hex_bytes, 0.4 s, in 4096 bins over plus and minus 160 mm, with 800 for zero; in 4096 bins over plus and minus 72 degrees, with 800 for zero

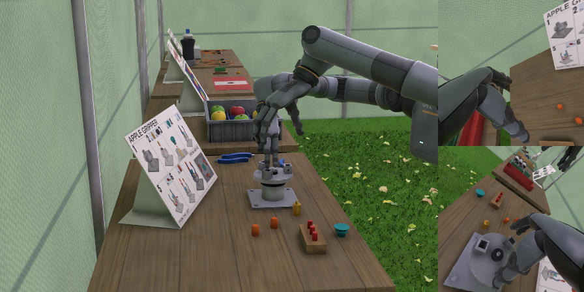R 151 513 1551, 1 100 1, -12 1 -99, 96, tips 17 -13 122, 29 106 124, 6 105 125, -13 41 66. L 139 353 1245, 0 100 0, 92 0 39, 96, tips 17 13 122, 29 -106 123, 6 -107 125, -18 -107 121. Base. Camera 1510, -1 29 96, 100 2 0

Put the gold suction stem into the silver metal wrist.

92F9706C57F37FA72546A8018A38077E973F7FF800733803800800800800800800800800800000800800800800800800800800800800800800800800800
